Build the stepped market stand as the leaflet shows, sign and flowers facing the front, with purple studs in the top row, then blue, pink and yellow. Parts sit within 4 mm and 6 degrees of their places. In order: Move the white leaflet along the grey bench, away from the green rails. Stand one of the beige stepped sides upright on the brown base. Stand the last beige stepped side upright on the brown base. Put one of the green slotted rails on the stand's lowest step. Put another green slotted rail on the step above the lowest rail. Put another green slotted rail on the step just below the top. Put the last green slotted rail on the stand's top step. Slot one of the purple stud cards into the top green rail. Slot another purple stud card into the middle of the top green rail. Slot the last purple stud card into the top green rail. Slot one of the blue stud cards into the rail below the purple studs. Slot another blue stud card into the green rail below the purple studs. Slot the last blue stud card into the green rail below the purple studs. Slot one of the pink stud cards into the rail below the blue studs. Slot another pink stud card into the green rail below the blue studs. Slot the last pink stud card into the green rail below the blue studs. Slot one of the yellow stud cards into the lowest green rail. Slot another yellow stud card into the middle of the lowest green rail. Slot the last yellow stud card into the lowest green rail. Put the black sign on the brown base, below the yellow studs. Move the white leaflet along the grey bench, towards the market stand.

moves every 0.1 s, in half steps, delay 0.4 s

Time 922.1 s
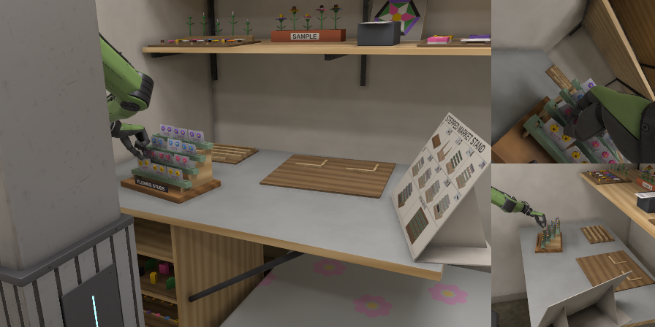C517 R410607641540591509549471582000t520537625i521557626m506534578r490533567e426542565

R502516498498500502500
R502510498
R502506498500500502500
hold
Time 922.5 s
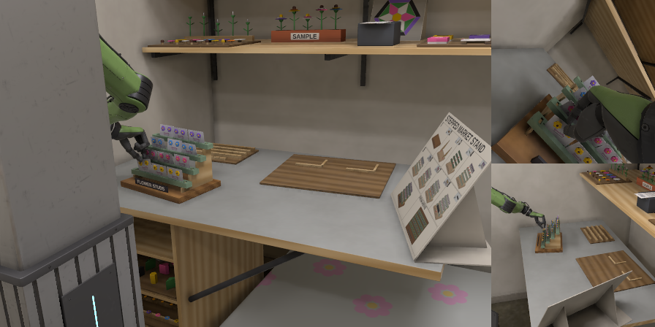C517 R409609640539592507550472582000t520537625i521557626m506534578r490533567e425543565

hold
hold
Rt501509498
hold
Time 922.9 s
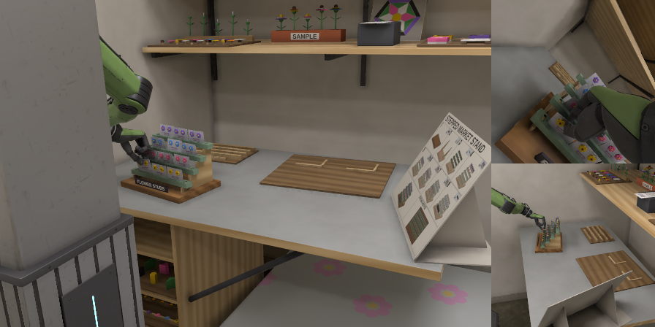C517 R410611640537592507551473582000t520537625i521557626m506534578r490533567e425544564

Rt501508498
Rt501505498
Rt501506497i500498499
Rt500507496
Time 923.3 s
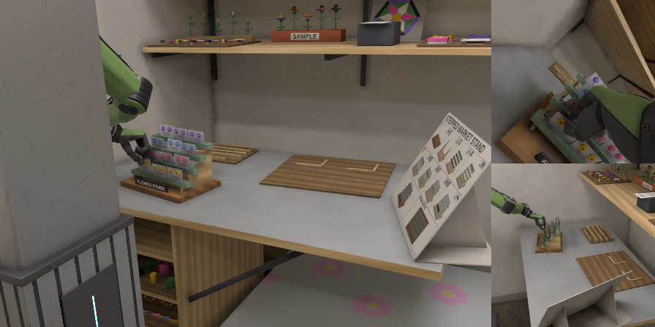C517 R410611639537592507551473582000t521541624i521557626m506534578r490533567e425544564

Rt500508496i499498499
Rt500507496i499496498
Ri499494497
hold
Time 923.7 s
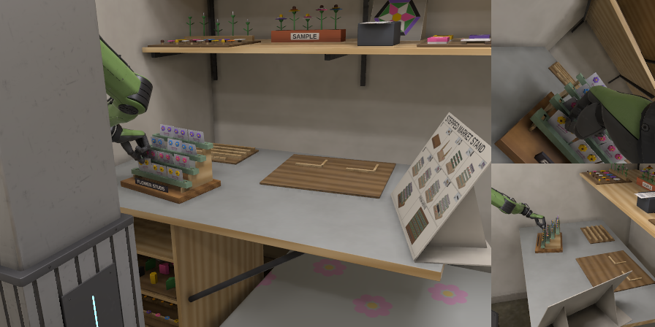C517 R410611639537592507550473582000t521546622i521558626m506534578r490533567e425544564

hold
hold
R500498500
R500490500e500490500
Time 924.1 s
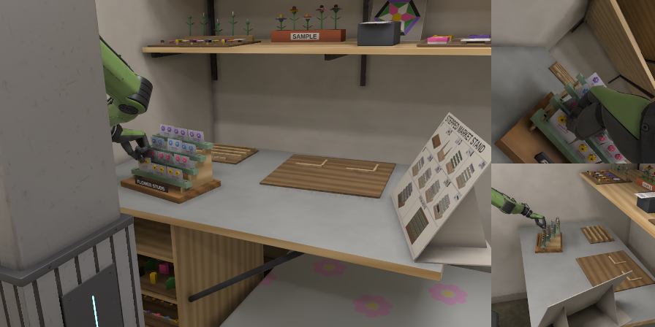C517 R410611640537592507550473582000t521548620i521559625m506534578r490533567e425544564

R500476500e500476500
R500468498e500468500
R500472498e502472500
hold
R500498500
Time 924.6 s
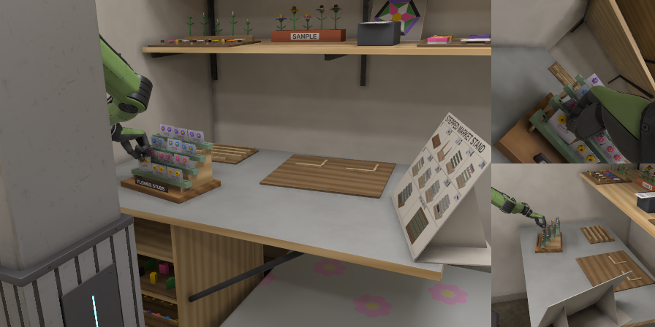C517 R410610640537592507550473582000t521548620i521559625m506534578r490533567e425543564

hold
hold
hold
R488490492505502503500
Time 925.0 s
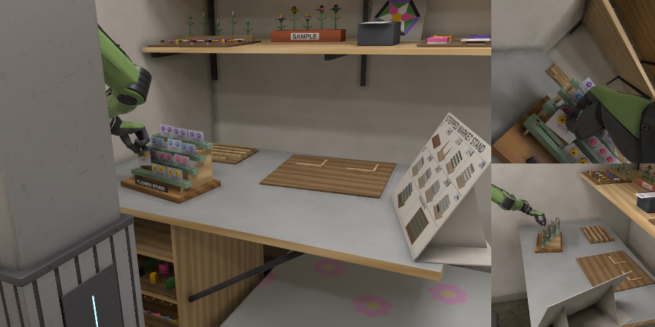C517 R410605639537593507550473582000t521548620i521559625m506534578r490533567e425538564

R476484484507506507500
R474490475511510512500
R482496469515510513500
R505476487515502503500
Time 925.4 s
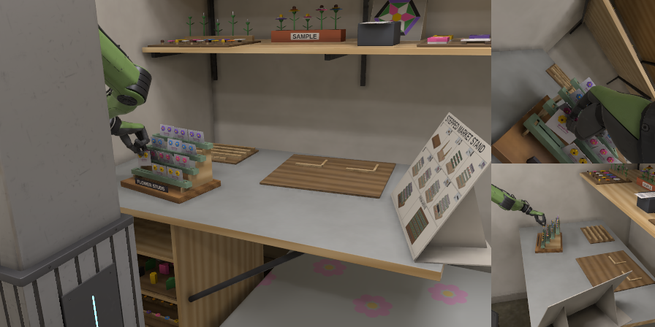C517 R409605639537593507551473582000t521548620i521559625m506534578r490533567e425538564

R529456511513494491500
R526462519508488488500
R514476518502488491500
R504488511501492496500
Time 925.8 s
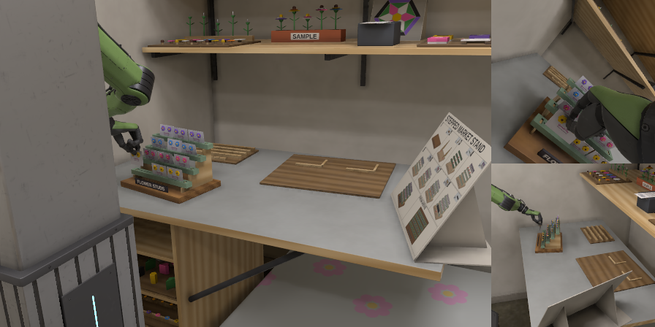C517 R405603634530594514558470576000t521548620i521559625m506534578r490533567e428538563

hold
hold
hold
R500504500
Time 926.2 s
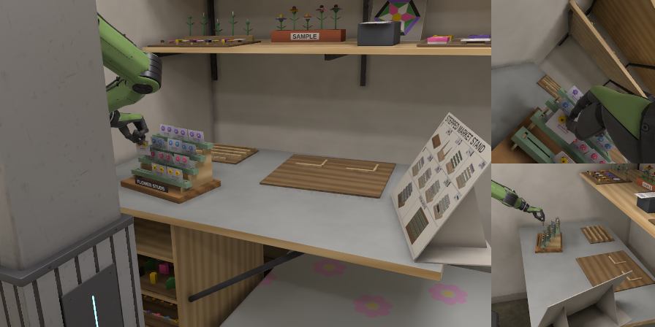C517 R410595638536591521549462578000t521548620i521559625m506534578r490533567e433531565

R498518500e500518500
R498534498e500536500
R498546500e500546500
R500548500e500546498
R500546500e500544500
